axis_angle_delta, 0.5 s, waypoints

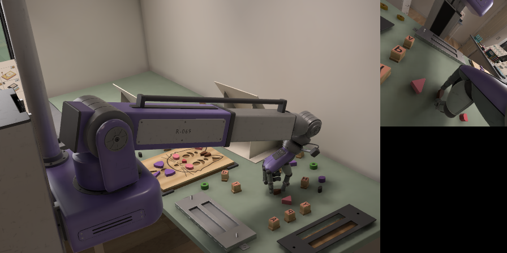R 602 103 20, 0 0 -100, -97 26 0, 9, tips 15 27 122, 15 65 123, 6 37 87, -8 31 79, -18 32 70. Base. Camera -182 -1002 883, 38 83 -42, 89 -45 -9

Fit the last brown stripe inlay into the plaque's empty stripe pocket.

position: 0.0 0.0 0.0; rotation: 0.08 0.24 -0.97 0.6; gripper: 0.0; thumb: 0.1 1.2 -0.4; index: 0.2 -1.3 -0.3; middle: 0.0 -0.4 -0.7; ring: 0.0 -0.2 -0.7; little: 0.2 -0.2 -0.8
base: 0.0 0.0 0.0
